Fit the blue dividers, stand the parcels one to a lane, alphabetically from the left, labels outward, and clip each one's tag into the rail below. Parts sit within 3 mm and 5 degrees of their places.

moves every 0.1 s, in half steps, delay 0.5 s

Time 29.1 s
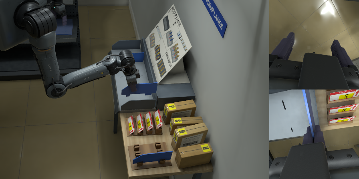C545 R522810554522597503515499401008e429779520 L400817711500600500575500433094e354770636

R484500602
R483502603
R483508601
R488534584
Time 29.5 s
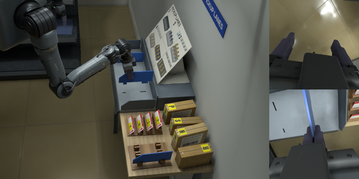C545 R518810578523597503514499401008e437778521 L400817711500600500575500433094e354770636

R495564562
R500580534
R506578511
R506564500
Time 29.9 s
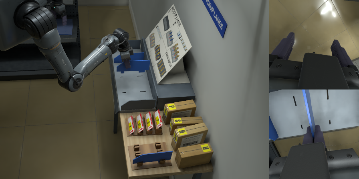C545 R514811601522597503514500401008e446775531 L400817711500600500575500433094e353770636

R504542499
R503520497
R501506499
R500502500500502500500
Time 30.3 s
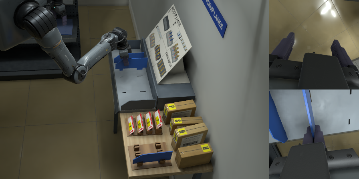C545 R513823615522597503514500401008e448773540 L400817711500600500575500433094e353770636

R500500500
hold
R501502501
R500506503
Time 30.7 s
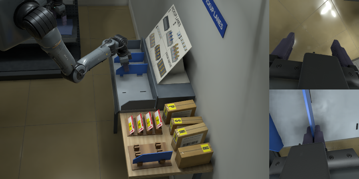C545 R514833615522597503514500401008e447773542 L400817711500600500575500433094e354770636

R500508503
R500510503
R500512500
R499512501
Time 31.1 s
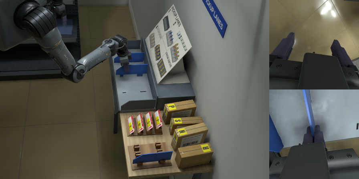C545 R514833615522597503513500401008e447773542 L400817711500600500575500433094e354770636

R499510501
R500510500
R500510500
R499510501
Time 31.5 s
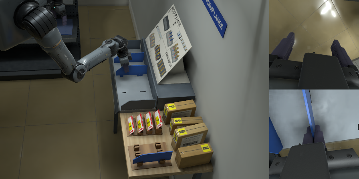C545 R514835615522597503513500401008e447773543 L400817711500600500575500433094e354770636

hold
hold
hold
R499500501
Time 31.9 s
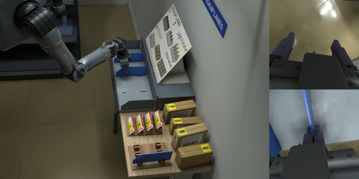C545 R514838615522597503513500401008e447773543 L400817711500600500575500433094e354770636

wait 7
R500500500500500500518
hold
hold
hold
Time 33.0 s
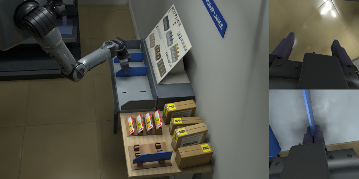C545 R514838616522597503513500401008e447773543 L400817711500600500575500433094e354770636

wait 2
R500496500
R499480501
R499460499
R499436496
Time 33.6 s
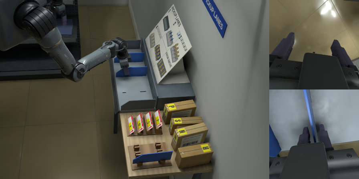C545 R514838616522597503513500401026e447773543 L400817711500600500575500433094e354770636

R497426486
R504442453
R509466419500498500500
R512486402499498501500
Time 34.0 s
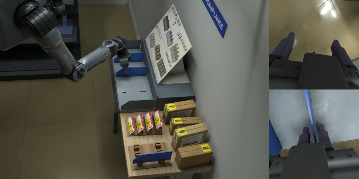C545 R514835616522597503513500401026e447773543 L400817711500600500575500433094e354770636

R512494399
R513496401500498503500
R513498401
R514498399
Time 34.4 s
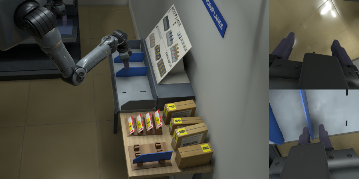C545 R514822609523597503513500401026e447774537 L400817711500600500575500433094e354770636

R514498399
R516498401
R514498402499498501500
R516498401
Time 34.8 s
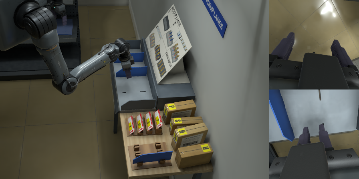C545 R517820586521598504515501401026e439777526 L400817711500600500575500433094e354770636

R517500399
R517502399499500499500
R517502402
R517502402
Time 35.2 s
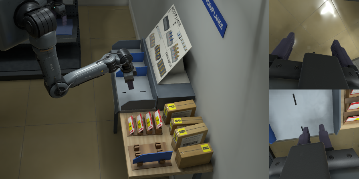C545 R520819564521598504516501401026e429779522 L400817711500600500575500433094e354770636

R519500401
R520500399499500499500
R519502401
R519502401
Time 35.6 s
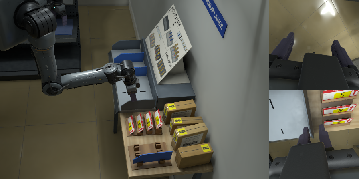C545 R523820541520598504516500401026e424779524 L400817711500600500575500433094e354770636

R519502401
R520502399
R520500399
R519500401500500497500
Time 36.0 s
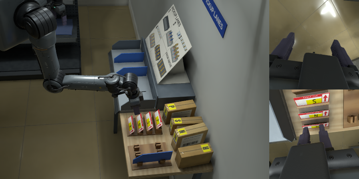C545 R527820519521598504517500401026e426779529 L400817711500600500575500433094e354770636

R519502404
R516502412
R513500423
R511500443
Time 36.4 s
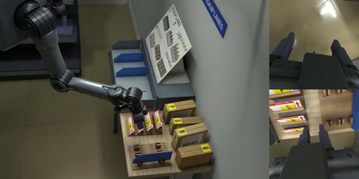C545 R532821497521598504517500401026e436778530 L400817711500600500575500433094e354770636

R507500465
R503500483
hold
hold
